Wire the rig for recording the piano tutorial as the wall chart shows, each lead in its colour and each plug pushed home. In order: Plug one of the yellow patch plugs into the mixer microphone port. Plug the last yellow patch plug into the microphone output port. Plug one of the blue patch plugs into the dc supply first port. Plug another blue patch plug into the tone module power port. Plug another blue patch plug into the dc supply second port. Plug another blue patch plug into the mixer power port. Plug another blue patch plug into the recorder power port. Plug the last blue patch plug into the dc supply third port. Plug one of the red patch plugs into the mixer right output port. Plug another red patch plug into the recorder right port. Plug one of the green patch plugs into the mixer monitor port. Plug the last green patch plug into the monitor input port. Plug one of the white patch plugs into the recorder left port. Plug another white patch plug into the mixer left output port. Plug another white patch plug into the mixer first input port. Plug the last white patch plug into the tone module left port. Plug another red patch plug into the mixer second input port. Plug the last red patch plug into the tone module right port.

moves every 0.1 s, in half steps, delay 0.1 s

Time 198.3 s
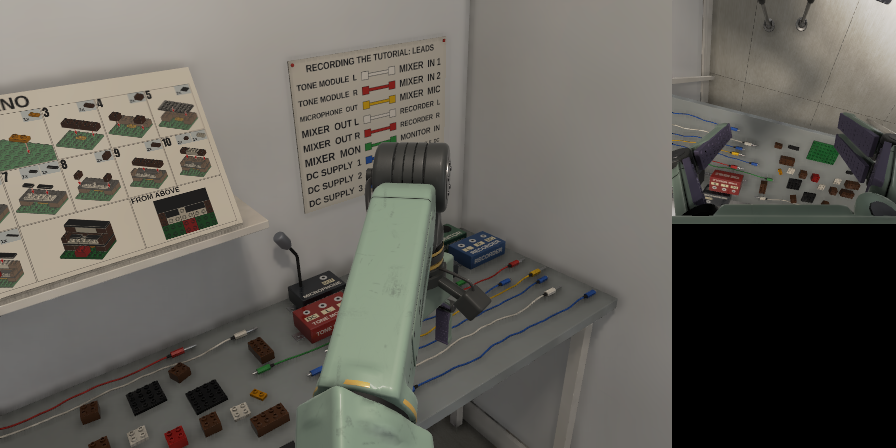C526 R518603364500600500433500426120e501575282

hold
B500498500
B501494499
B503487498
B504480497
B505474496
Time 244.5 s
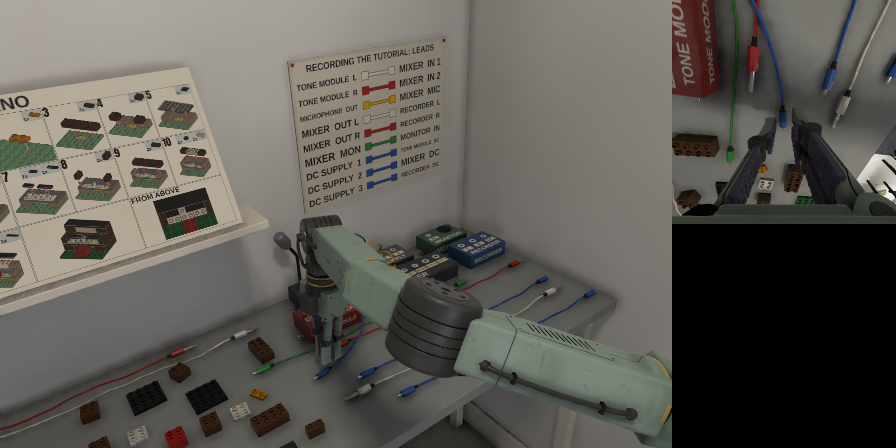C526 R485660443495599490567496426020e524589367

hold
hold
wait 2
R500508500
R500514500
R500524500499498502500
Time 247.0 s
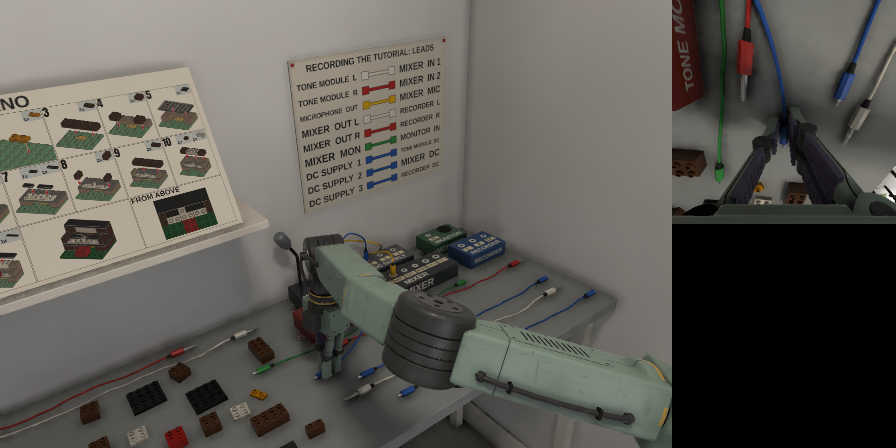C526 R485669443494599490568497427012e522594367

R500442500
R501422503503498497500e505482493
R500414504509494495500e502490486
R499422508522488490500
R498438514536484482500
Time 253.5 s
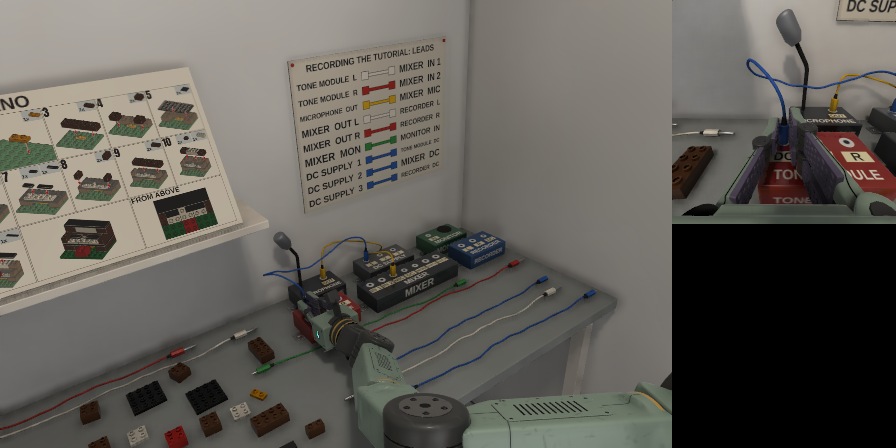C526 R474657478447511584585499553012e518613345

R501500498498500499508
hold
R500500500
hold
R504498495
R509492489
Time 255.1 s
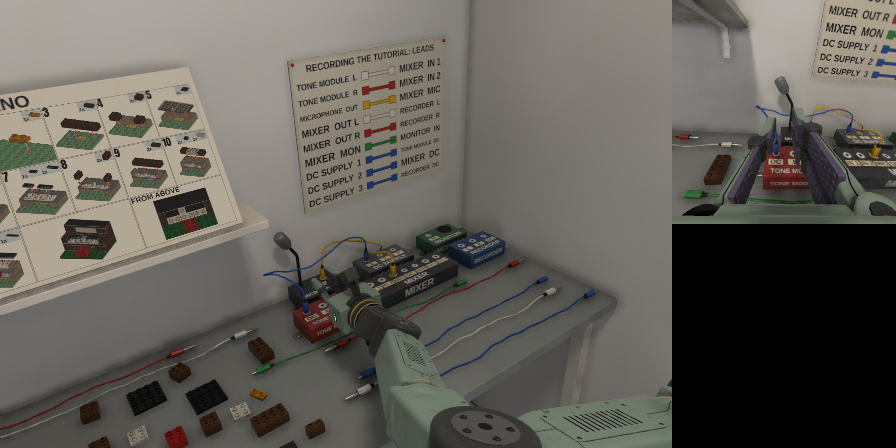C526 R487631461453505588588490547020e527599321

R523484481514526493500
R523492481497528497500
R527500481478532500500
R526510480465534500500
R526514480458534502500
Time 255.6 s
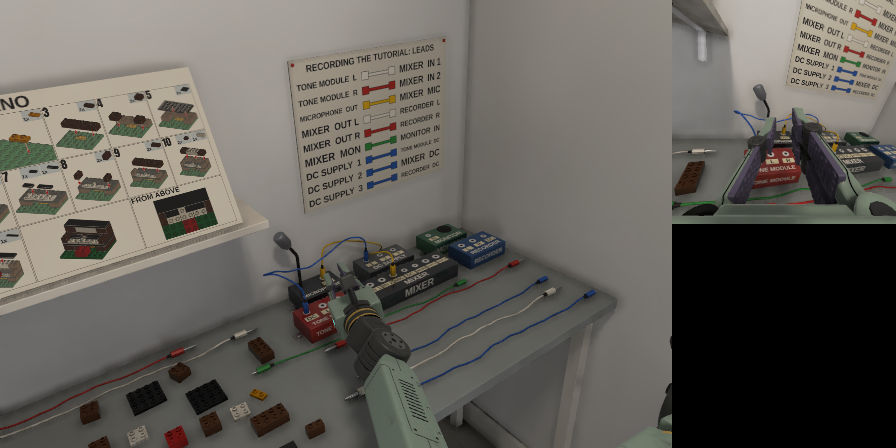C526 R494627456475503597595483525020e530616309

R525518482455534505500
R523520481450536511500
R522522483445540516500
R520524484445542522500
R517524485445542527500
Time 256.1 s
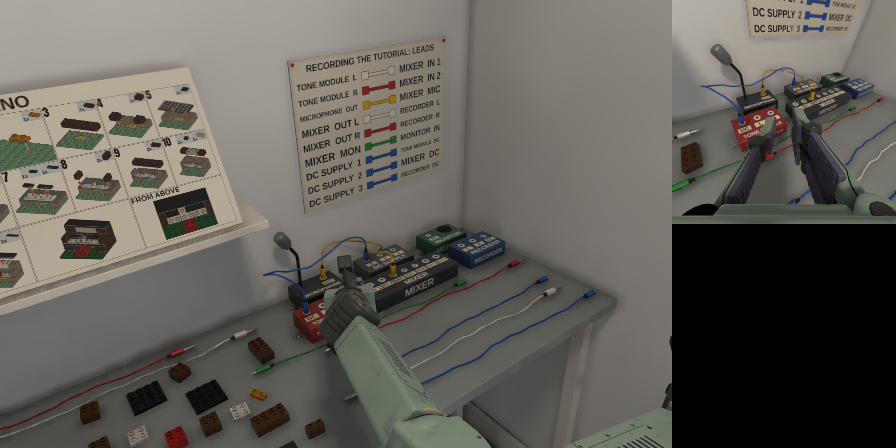C526 R500632451504543590600496497020e532597312

R516524487446542529500e485458567
R515524489444542531500e476484572
R512526488445542529500e472502577
R510526487444542531500e471506583
R509528489446542531500e476506588
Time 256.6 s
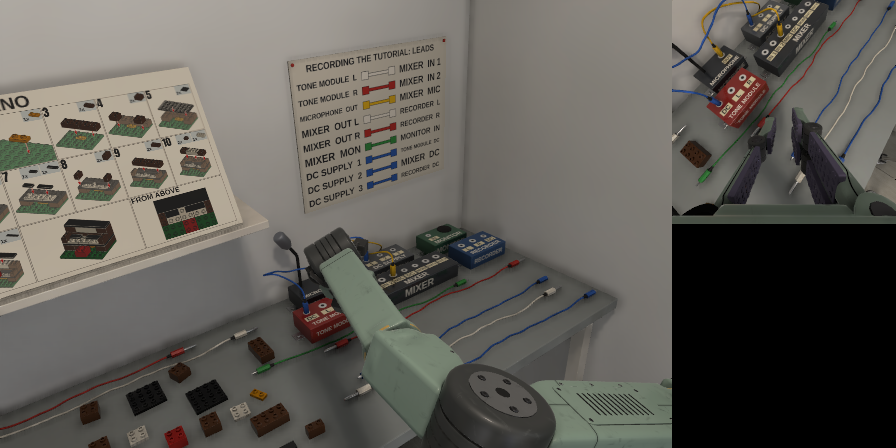C526 R504638447516582554590510458020e527589329

R511526489446542531500e481502592
R509526489446540529500e487498592
R509526489447540528500e491502589
R508532490452538527500e496500581
R507540494460530522500
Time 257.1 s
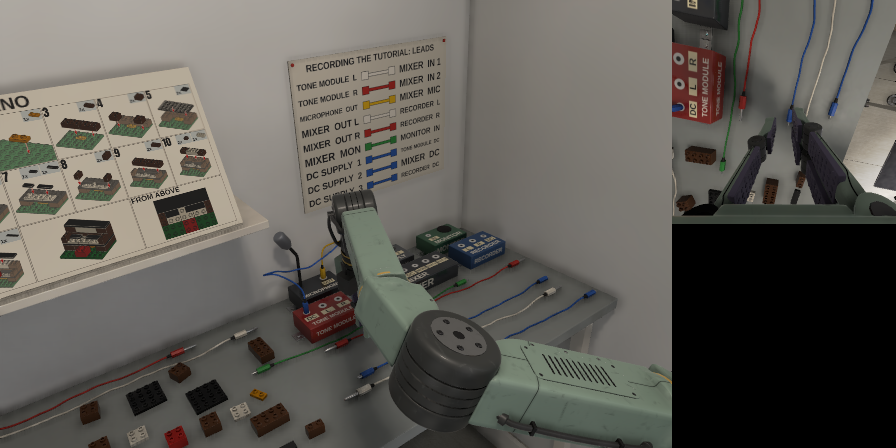C526 R506645443502600505566503425020e523590351

R506546496472520514500
R503550497484512508500
R501540498
R503526499499502502500
R500514500
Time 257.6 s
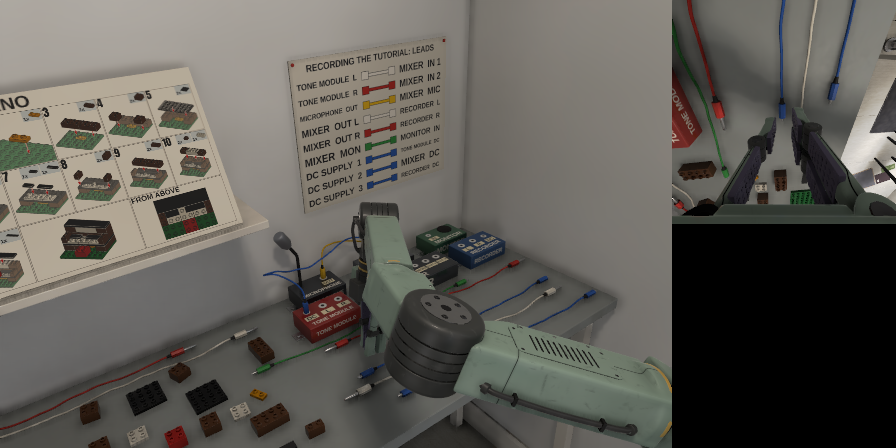C526 R507656442489598484552492415020e523591361

R500504500
hold
hold
R500500500
hold
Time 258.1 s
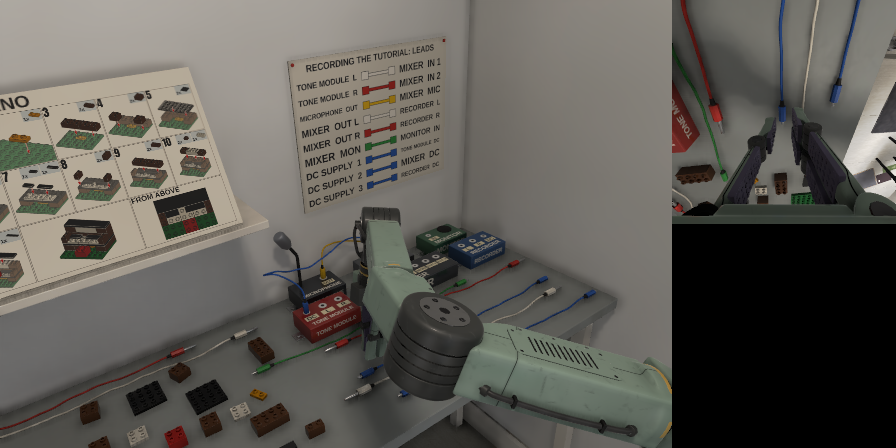C526 R507658441489598484552492415020e522592361

hold
R500508500
R500518500
R500530500500498500500
R501538498502498501500
R501544498502498501500
R499540497502498501500
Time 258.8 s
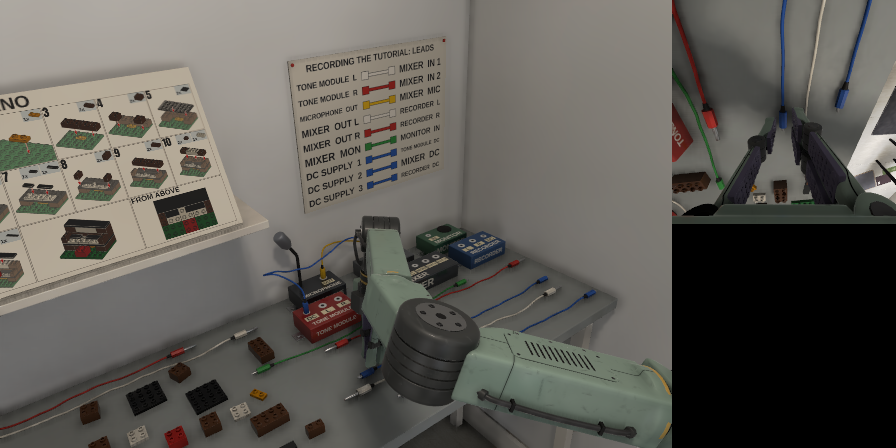C526 R507663441489598484553493416020e522594361

R500528500
R500516500502500501487
R500506500500500500500
hold
hold
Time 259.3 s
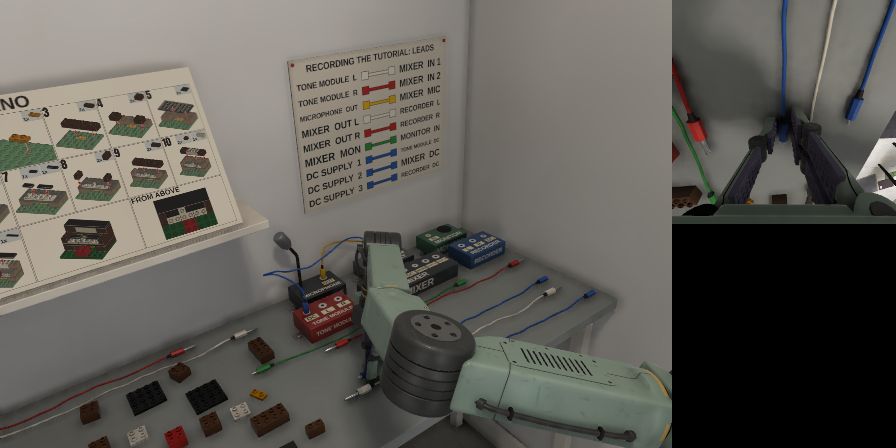C526 R507670441488598485554494416016e521597361

hold
hold
hold
hold
hold
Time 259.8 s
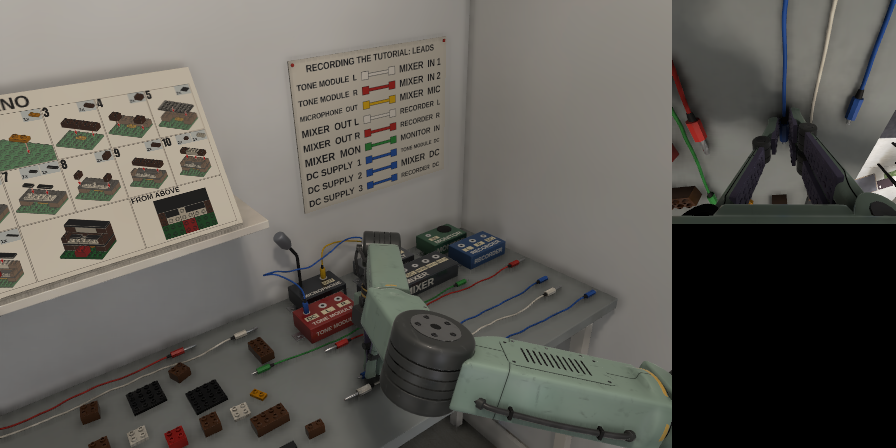C526 R507670441488598485554493416012e521597361

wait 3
R500500500
R500496500
R500486500
R500468500
R500450500
R500428504503498499500
R501414507507496494500
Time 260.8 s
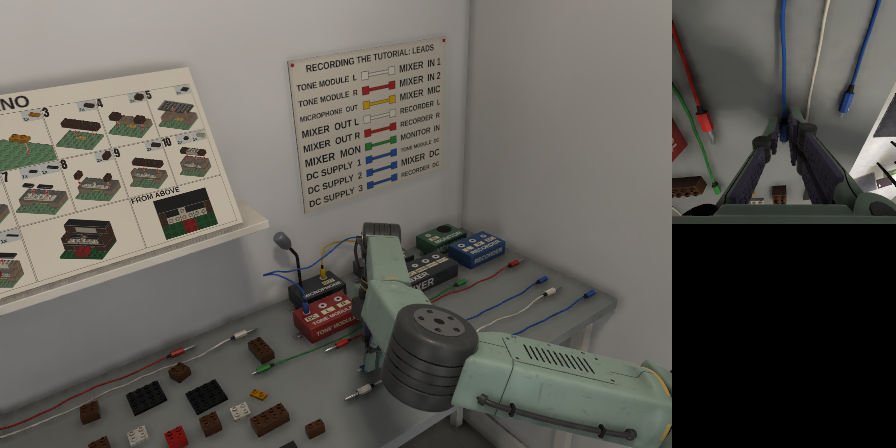C526 R507663441488598485554494416012e521594360

R504420517518490484500
R506436526530486476500
R506460537540482467500
R507474544545478460500
R510484548551474456500
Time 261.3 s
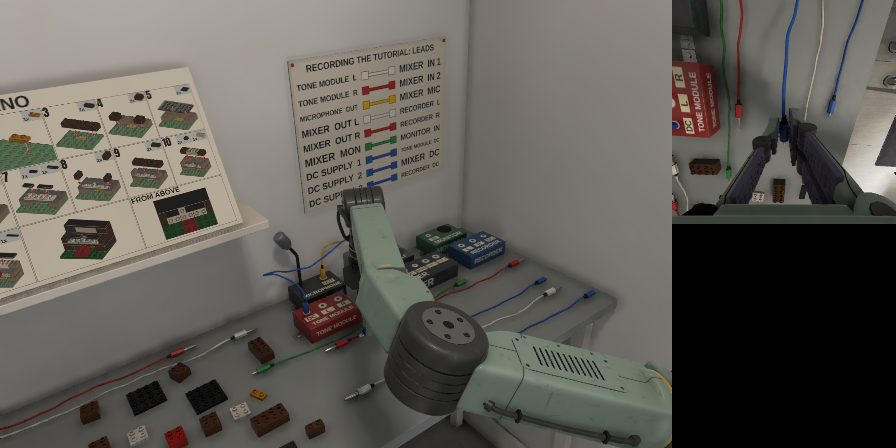C526 R509645447505600505562501421012e522593355

R511484550554474455500
R511480552556472454500
R509480551556472454500
R508480549554474455500
R507482546553476457500
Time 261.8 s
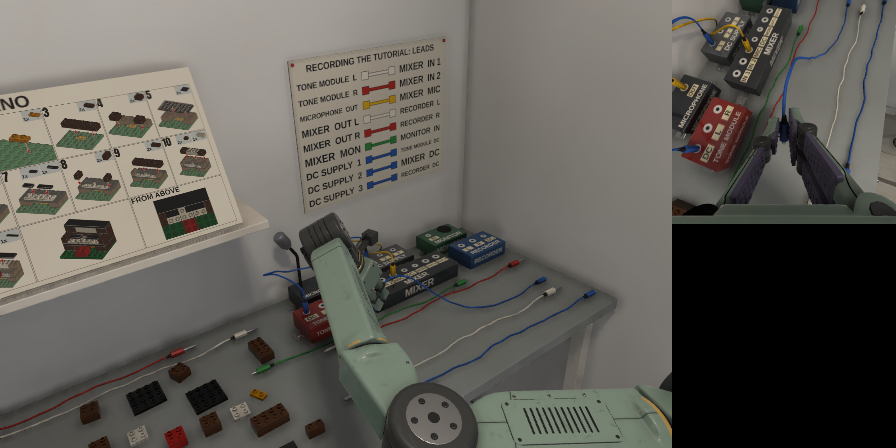C526 R511640460535577553580505440012e518614344

R509482551554474455500
R507482551554472453500
R507482551556472454500
R508484549556472454500
R508486549554474455500
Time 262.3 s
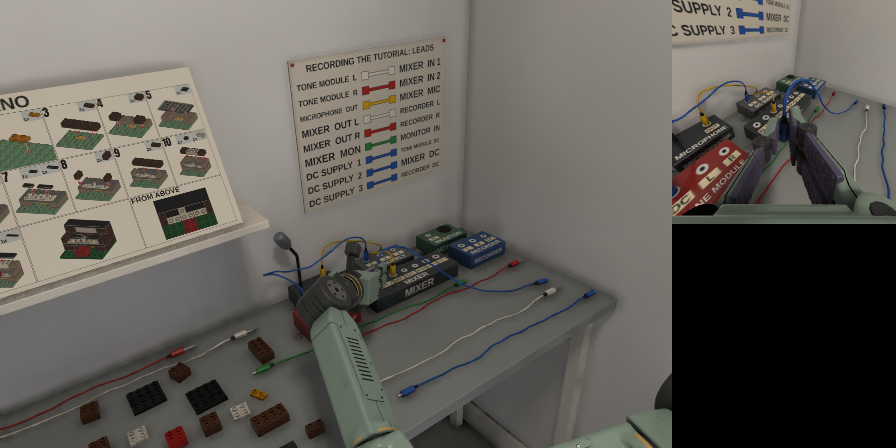C526 R513635473539526588592493461012e522645339

R508488549549474460500
R506490557543470464500
R510490565536468467500
R510490574522464474500
R513492583509462480500
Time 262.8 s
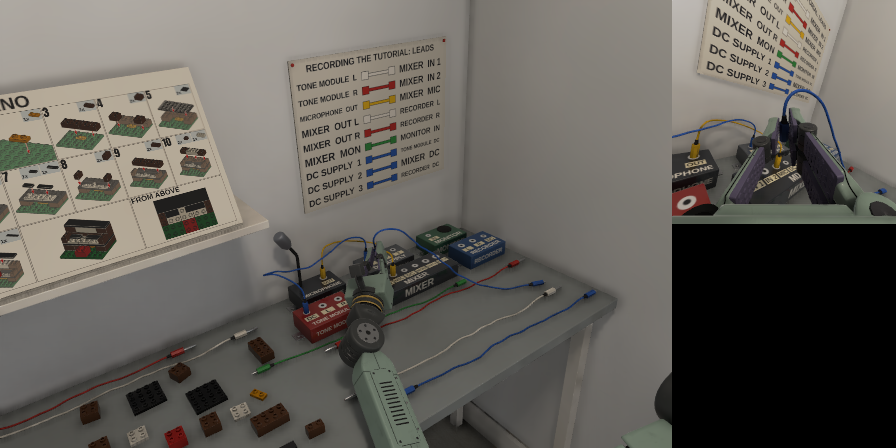C526 R514631487516477596594472478012e536674348

R515492582502464486500e426386525
R515498582498464488500e417344543
R511506583489460491500e432332573
R510510585479458498500e458340600
R513516588465458505500e482338620
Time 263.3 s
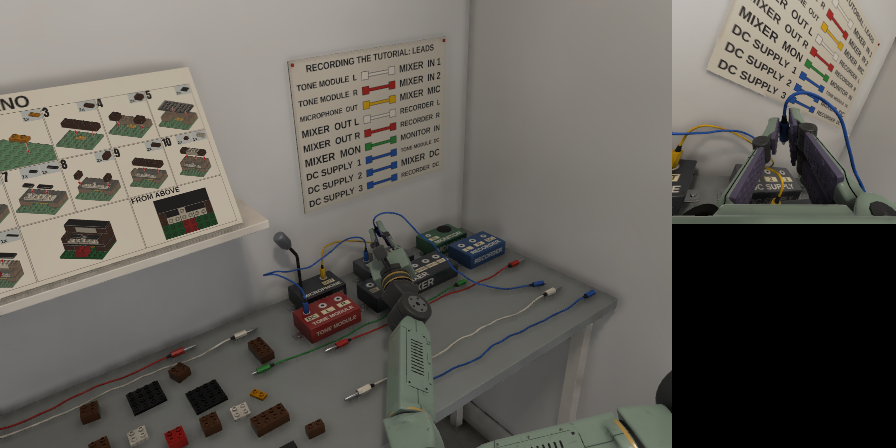C526 R517630509480475595591460508012e523649360

R513516588454458511500e508346631
R512516581448458515500
R511518576447460517500
R512528568453466515500
R513538557460470513500
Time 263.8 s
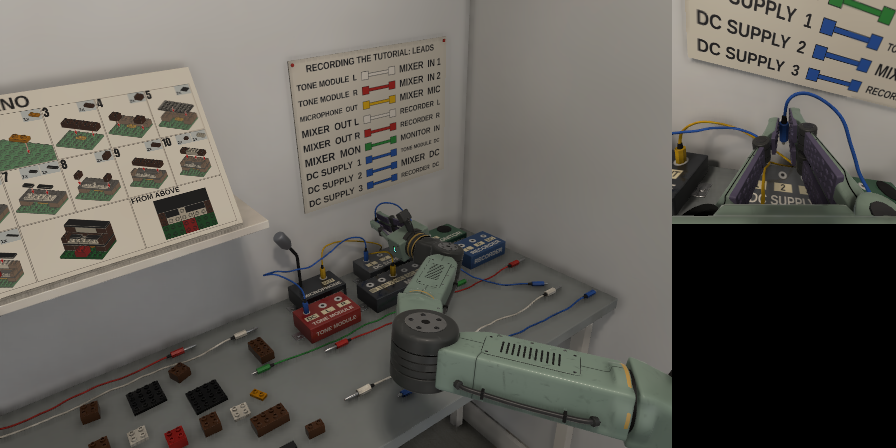C526 R519635530447505585583480553012e526615393

R510552537470480509500
R509558521482488506500
R505556509
R503544503
R502530501
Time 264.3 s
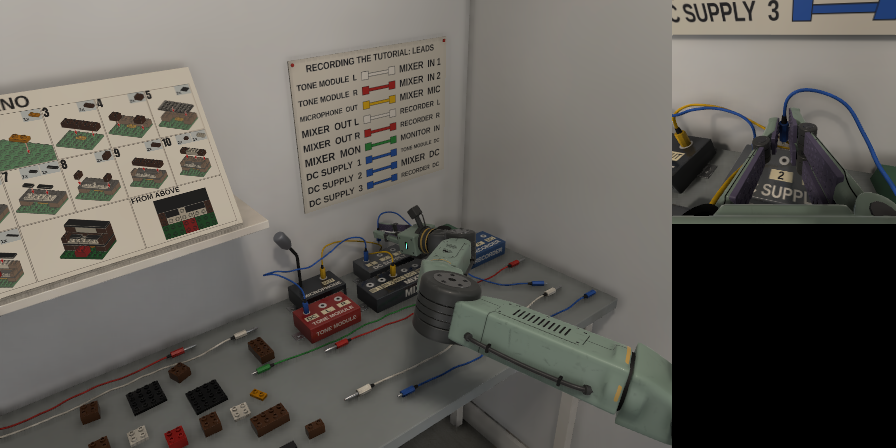C526 R521647539433518572574499568012e537615410

R502514501
hold
R500502500
hold
hold
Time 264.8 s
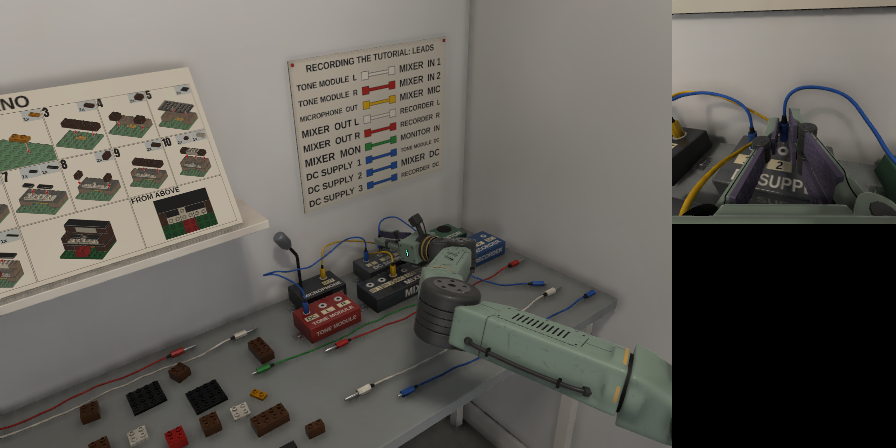C526 R522652539434518573574500567012e537617411

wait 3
R501502498
R501506498
R501510498502500501500
R501512498504500502500e501506503
R500512500e503500503
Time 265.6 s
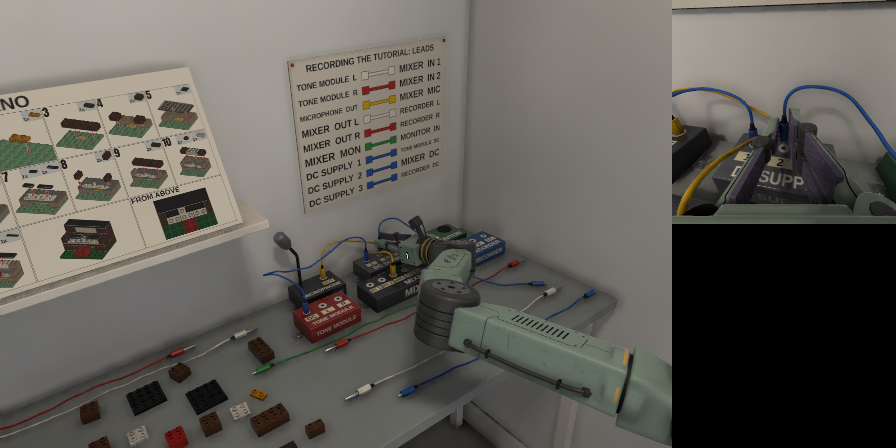C526 R522653539434517573574499567012e537618411

R500512500e503500503
R500512500e501510503
R500510500498500499500
R500512500496500498500
R500514500
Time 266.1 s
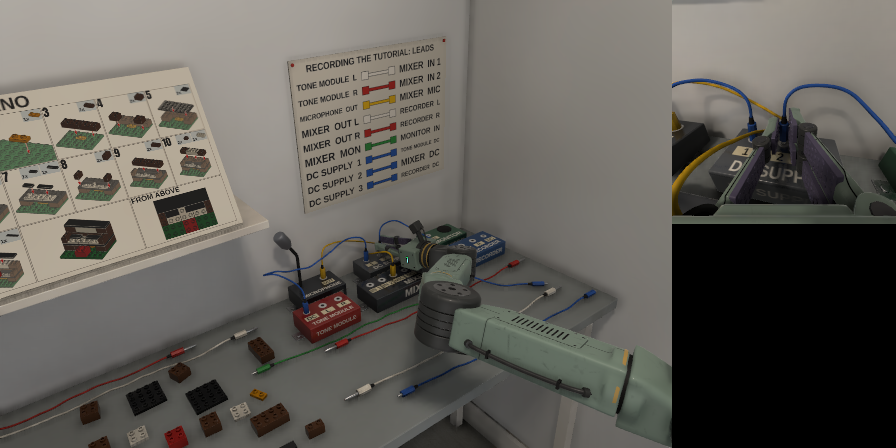C526 R522656539434517573574499567012e537619411

R500518500495500496500
R497522501493500495500
R499524502493500495500
R499526502493500495500
R499530502494500493500
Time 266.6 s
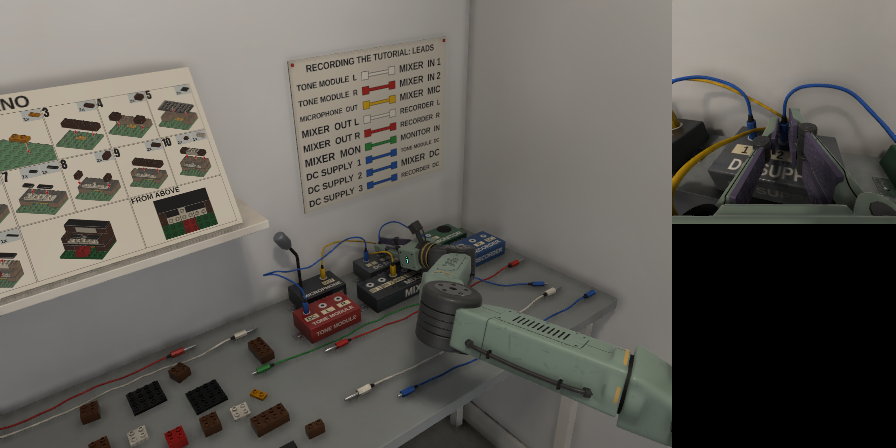C526 R522657539434519573574500567012e537620411

R500526500494500493500
hold
R500526500
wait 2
R500512500496500498500
R500500500498500499510
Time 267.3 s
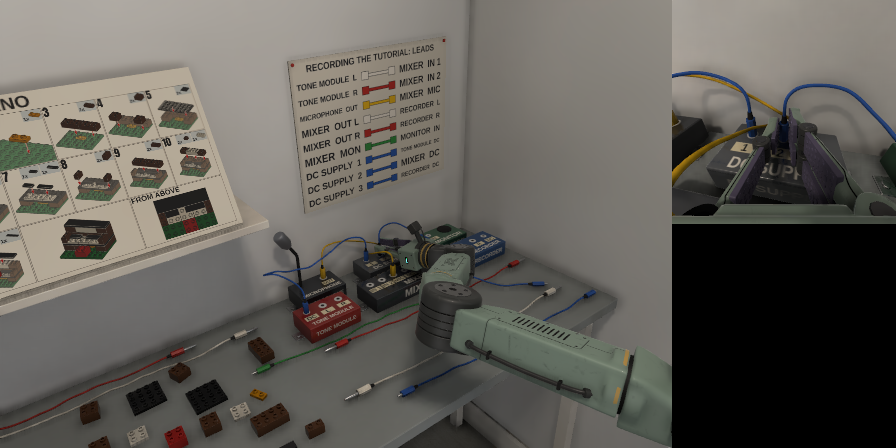C526 R522658539434521572574499567012e537620411

R500498500500500500508
R500496500
hold
R501498498
R504498495
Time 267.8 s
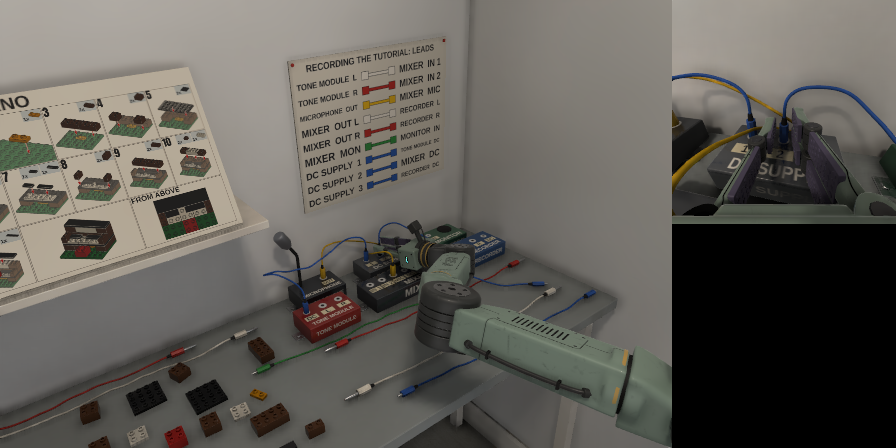C526 R522657539434520572574499567020e537619411

R511494489
R519482480
R528470470
R533446462e487458479
R542428457e489442476
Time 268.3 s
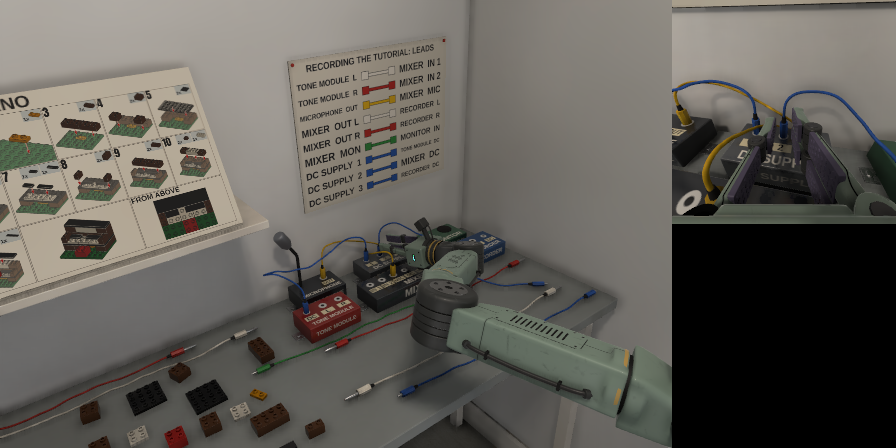C526 R526652534434521572574499567020e535617409

R548414457498498495500
R558416461496496490500
R575424466494496478500
R590446471491494466500
R602470474488492456500
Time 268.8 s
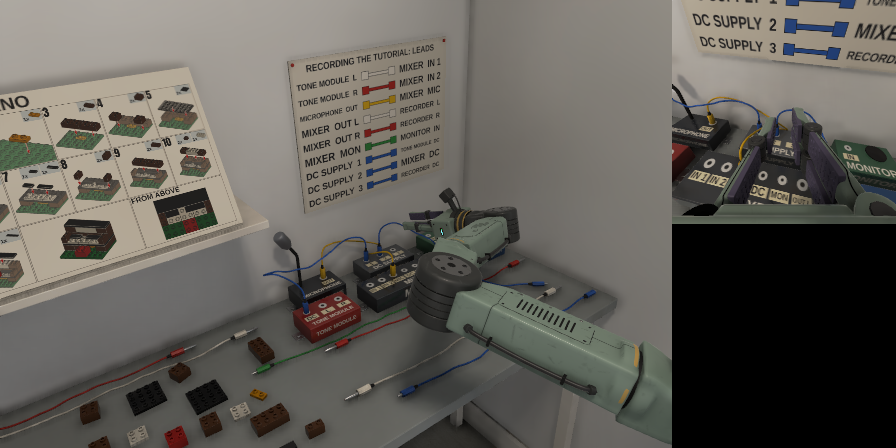C526 R542632523436530571572493569020e534603404

R616488477486490451500
R618502478485488448500e533500544
R618514478481486447500e538506549
R616524477478484445500e541516552
R609532479471480445500
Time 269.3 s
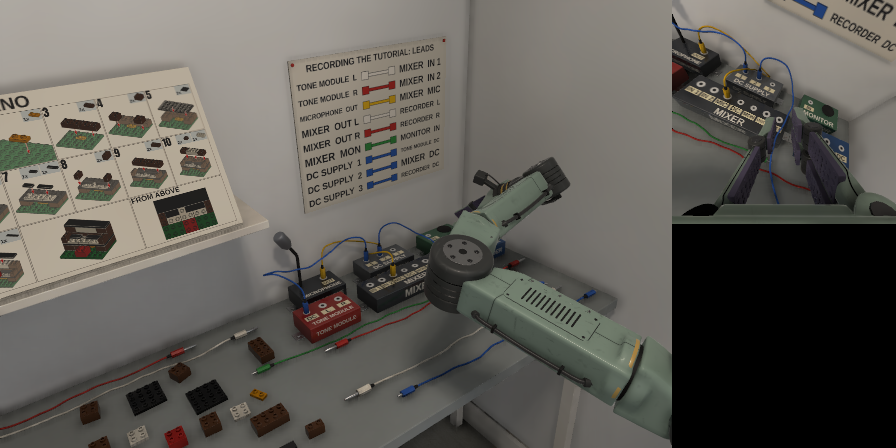C526 R572631517451565558557473578020e541601412

R604540479466476442500
R602550480461472442500
R598556478459472442500e552530548
R593558481461472444500e544520536
R579560483465476450500e535532530
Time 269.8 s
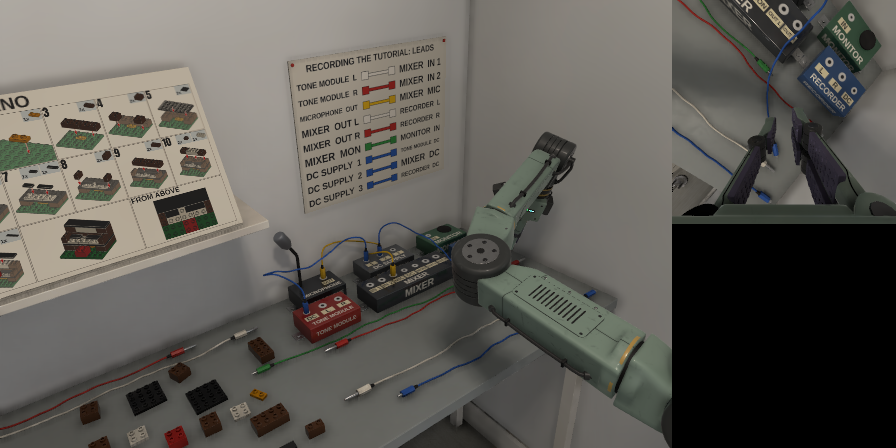C526 R598643511485596523523481595020e554609427

R565564486470480459500e526548522
R543566490480486470500
R524558495490492483500
R510542498
R503526499
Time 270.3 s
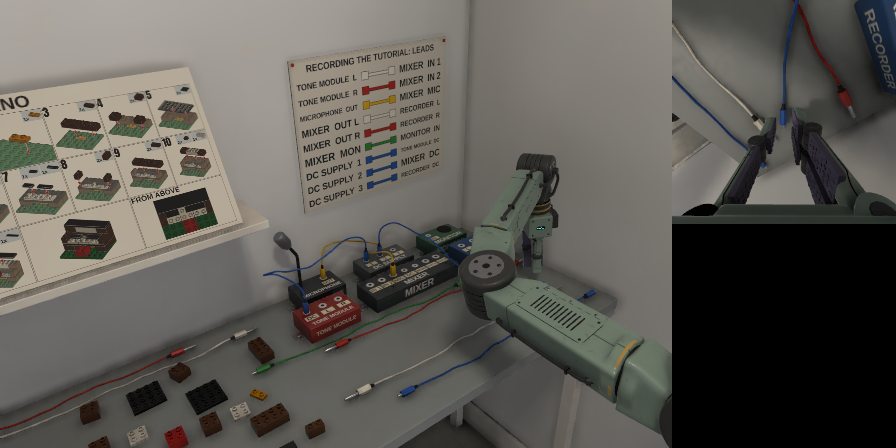C526 R611659508510599502507497600020e560620431

R498514499500500500500
hold
hold
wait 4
R500508500
R502520501500502500500
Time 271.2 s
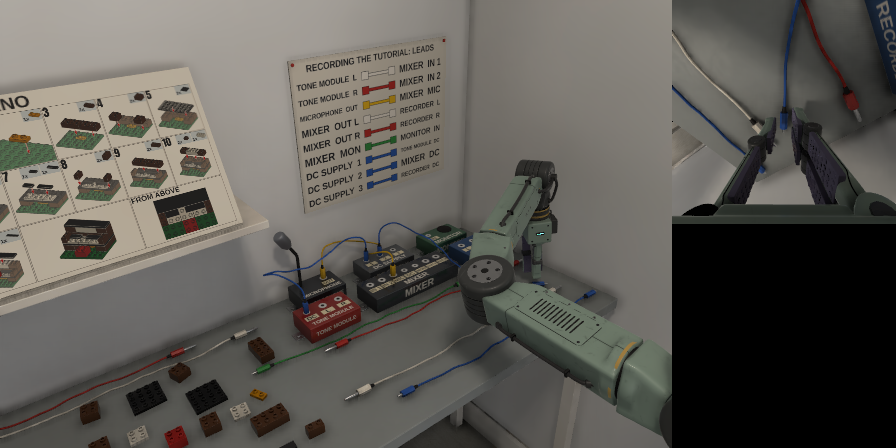C526 R611661508510599502507497600020e559622431

R501534503500504500500
R499540502500504500500
R499532502
R499518502500502500487
hold
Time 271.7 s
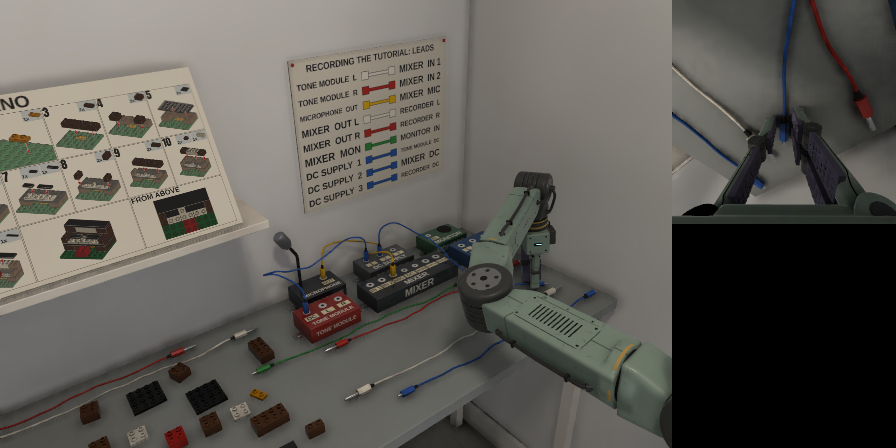C526 R611669508511599502509497600020e559626431

R500502500
hold
hold
hold
hold
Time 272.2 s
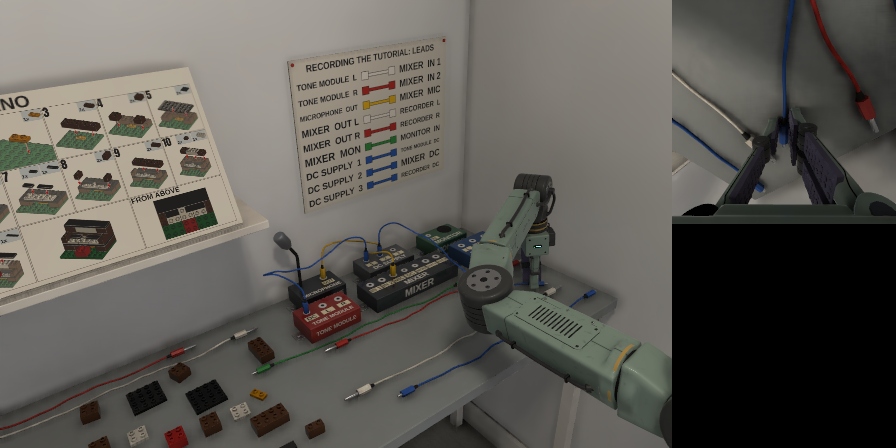C526 R611670508510599502509497600012e559627431

hold
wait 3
R500496500
R500486500
R500468500e498476499
R500450500
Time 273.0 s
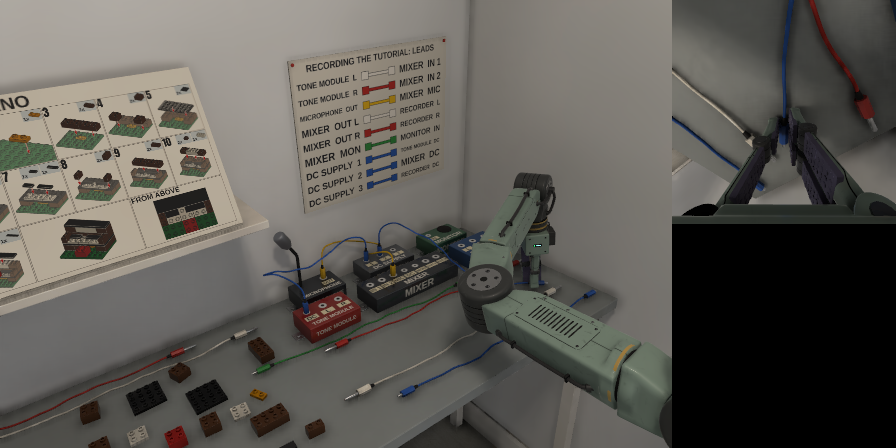C526 R611669509511599502509497600012e560626431

R493424501503502503500
R487410501506504507500
R466408503510508517500
R446422505515514530500e488436486
R423436509525520543500e472434473
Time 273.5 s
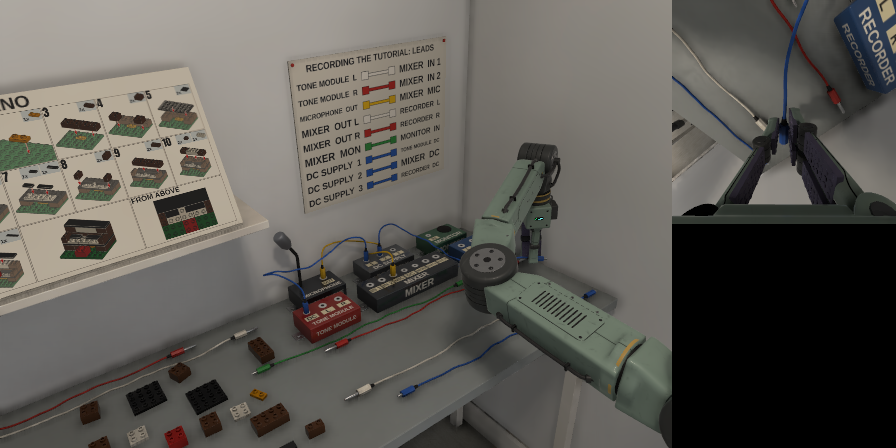C526 R607649509505600506513493599012e560615431

R402444511531526554500
R388454514533530560500
R385462515533530560500
R388472514534528558500e440468436
R392480513533526555500
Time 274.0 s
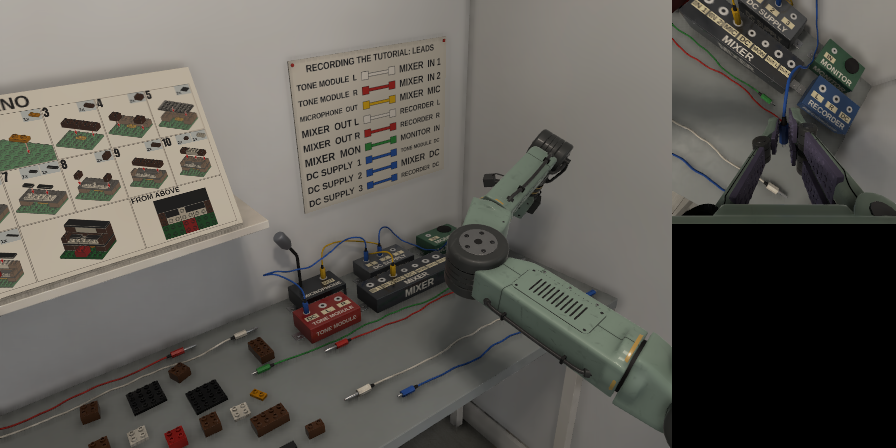C526 R582636512464586536542480589012e549601420

R388486514534528558500
R383496514535528560500
R386504513534528558500
R391514512532528557500
R405528510529526549500
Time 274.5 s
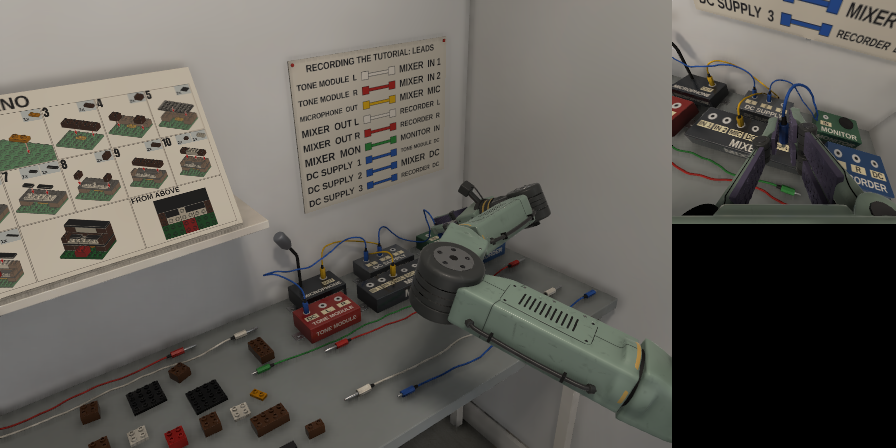C526 R552633516442544569572486568012e533599401

R430540505523522538500e469540454
R454556502517514527500e481546477
R474564500511508515500
R489558500
R496544498501500503500
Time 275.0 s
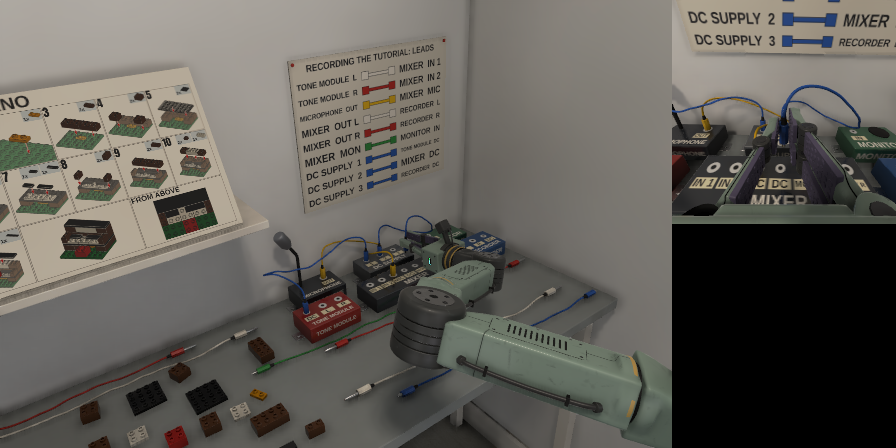C526 R536644517446512584584499554012e526610391

R500530500
R500516500
R498506499
R500502500
hold
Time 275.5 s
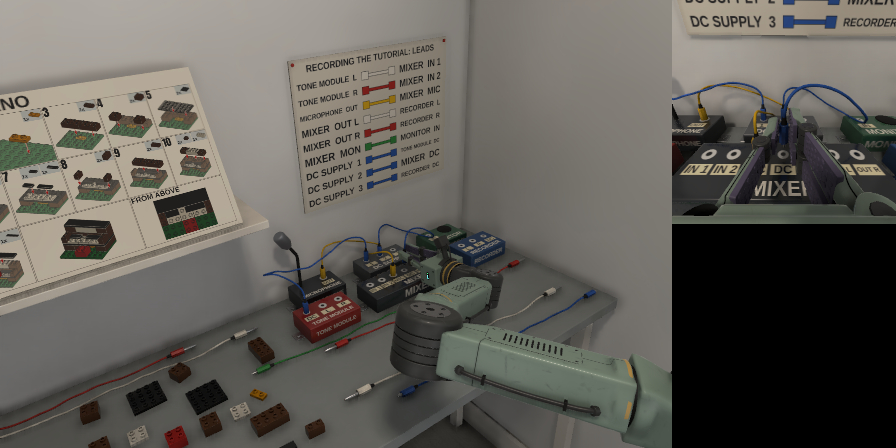C526 R535651517446510584584500554012e526615392

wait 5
R498502499
R498506499503500499500
R498510499
R498512499504502500500
R498512499
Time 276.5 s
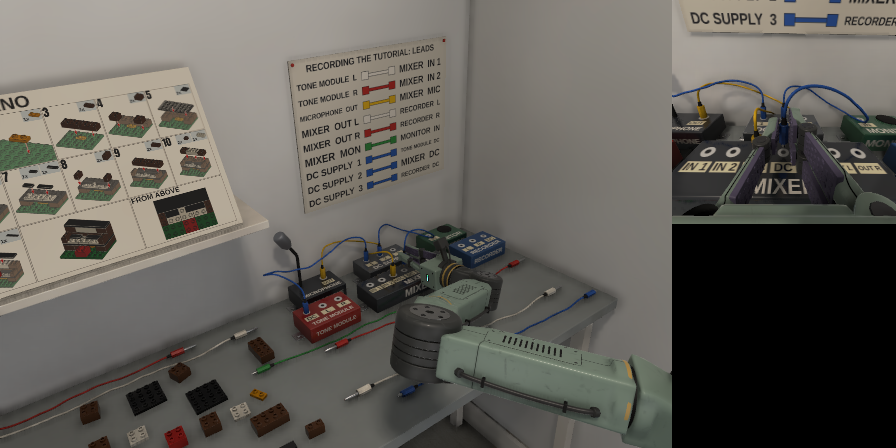C526 R535653517446510584584499554012e525616392

R500512500
R500512500
R500512500
R500512500498500499500
R500514500
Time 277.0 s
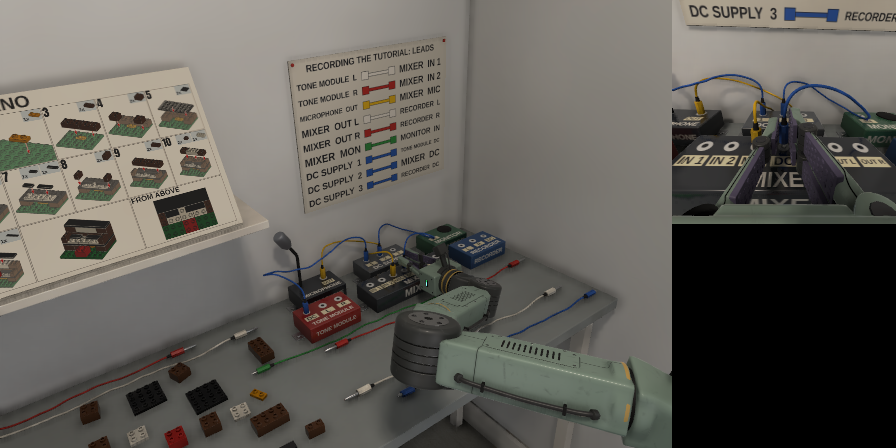C526 R535655517447508585585498553012e525619391

R500516500496500498500
R500520500495500496500
R498522499
R500526500493500497500
R499530502
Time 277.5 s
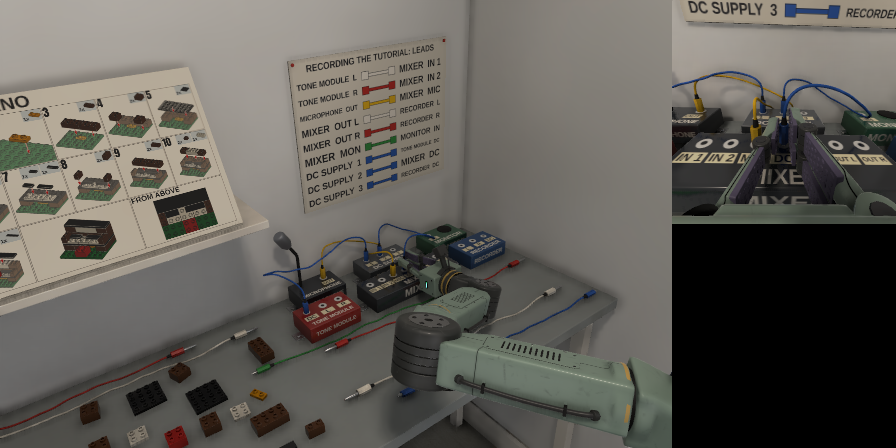C526 R535656517447509584585498553012e525620392

R499526502493500495500
R498526499493500495500
hold
R499504502498500499500
hold
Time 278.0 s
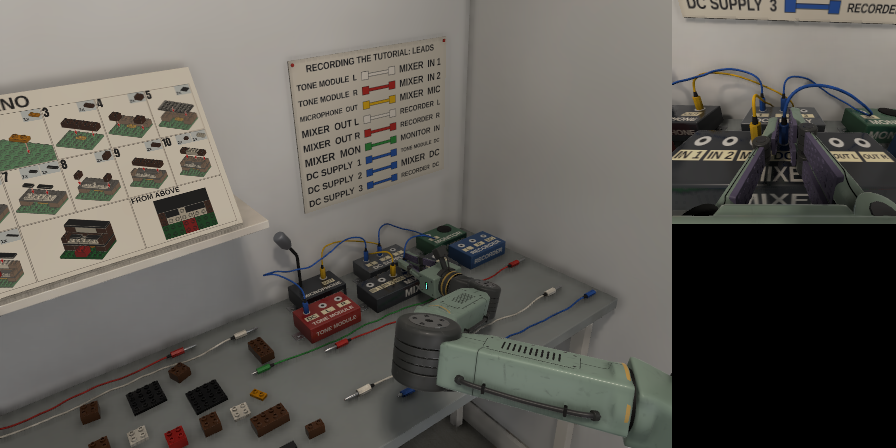C526 R535657517447510584585498553012e525620392

hold
hold
R500504500498500499500
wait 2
R500504500496500498500
R500504500496500498510
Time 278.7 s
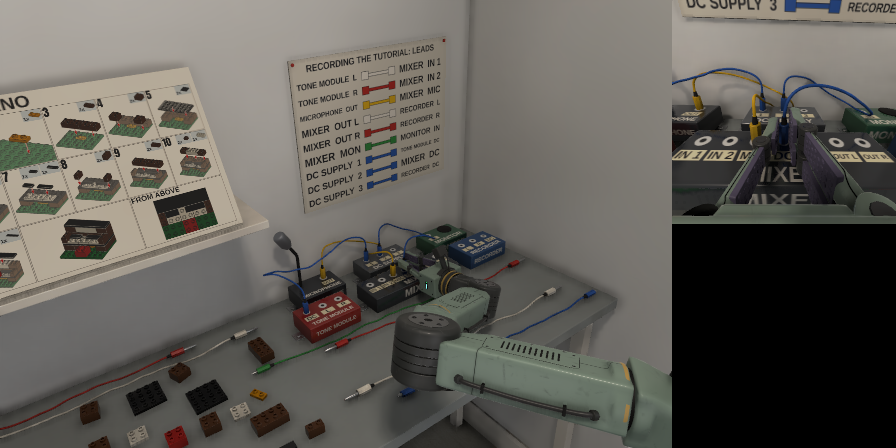C526 R535657517447510584585498553012e525620392

R501504498498500499508
R501504498
hold
hold
R502498494
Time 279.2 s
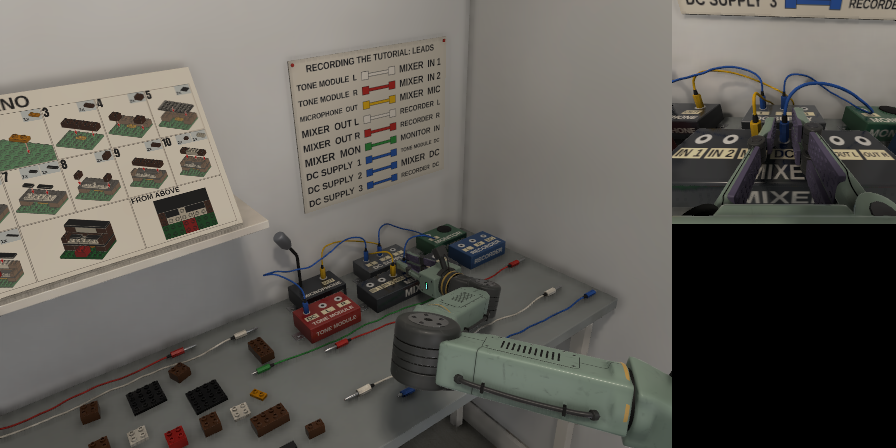C526 R535658517447512584585499553020e525619392

R507494488
R514484478
R519472471
R525450461
R532430455
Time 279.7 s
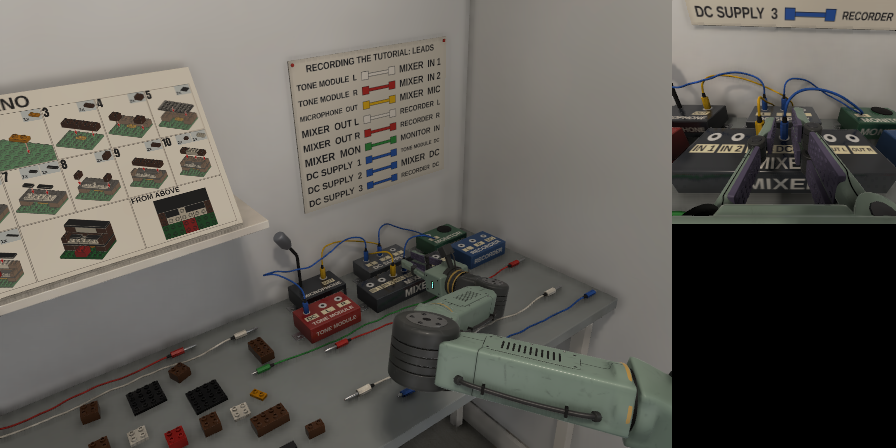C526 R538654512447512584585499553020e524617389

R534420456499500497500
R540420461497498492500
R562426467494498484500e508444497
R582440476491498475500e513452514
R602458484488498467500
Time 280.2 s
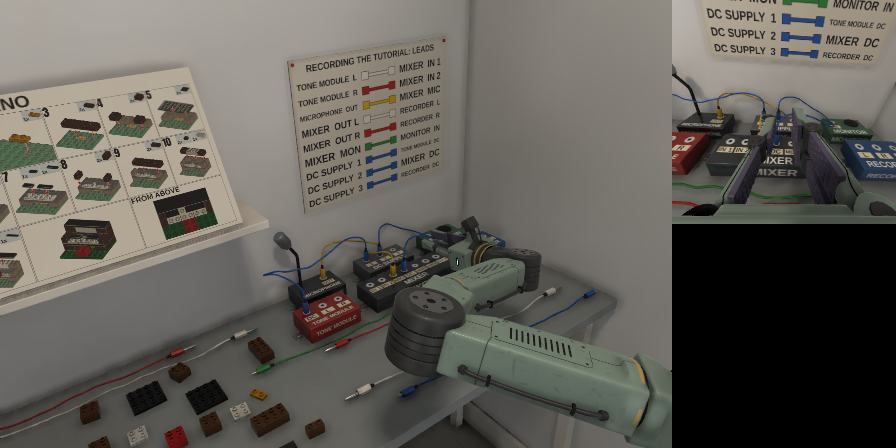C526 R551634501448519583584493554020e524604383

R617476491485498459500
R622490493484498456500
R616500492486496457500
R613508494484492456500
R613512494483486454500
